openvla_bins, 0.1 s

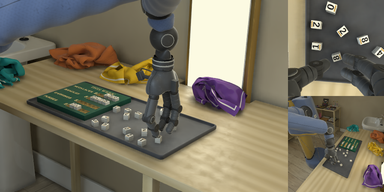R 48 90 1370, -2 93 36, 63 -27 73, 22, tips 0 -23 177, 15 21 178, -15 21 178. Base. Camera 629, 2 -93 -36

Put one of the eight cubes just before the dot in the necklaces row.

129 131 130 128 128 128 44 128 128 128 128 128 128 128 128 128 128 128 128
